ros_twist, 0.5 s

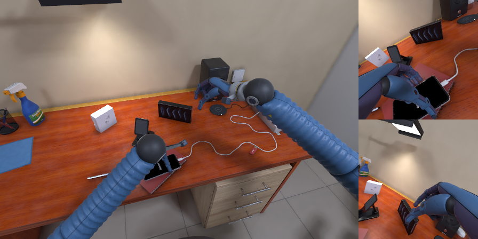R 647 -260 232, 34 48 -81, 89 11 44, 16, tips 16 19 145, 15 64 142, 6 36 76, -9 31 70. L 548 -94 32, -2 -27 -96, -98 -18 7, 73, tips 15 7 142, 23 -81 142, 6 -81 141, -10 -82 137. Camera 92 -26 667, 72 -20 -66, -26 -97 1

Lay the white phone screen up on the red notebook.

right_twist: {linear: {x: 0.000, y: 0.000, z: 0.000}, angular: {x: 0.00, y: 0.00, z: 0.00}}
right_gripper: {position: 0.016}
right_thumb: {thumb_x: 0.000, thumb_y: 0.000, thumb_z: 0.000}
right_index: {index_x: 0.000, index_y: 0.000, index_z: 0.000}
right_middle: {middle_x: 0.000, middle_y: 0.000, middle_z: 0.000}
right_ring: {ring_x: 0.000, ring_y: 0.000, ring_z: 0.000}
left_twist: {linear: {x: 0.000, y: 0.000, z: 0.000}, angular: {x: 0.00, y: 0.00, z: 0.00}}
left_gripper: {position: 0.087}
left_thumb: {thumb_x: 0.000, thumb_y: 0.011, thumb_z: 0.001}
left_index: {index_x: 0.000, index_y: -0.023, index_z: 0.001}
left_middle: {middle_x: 0.000, middle_y: -0.025, middle_z: -0.001}
left_ring: {ring_x: -0.001, ring_y: -0.020, ring_z: 0.002}
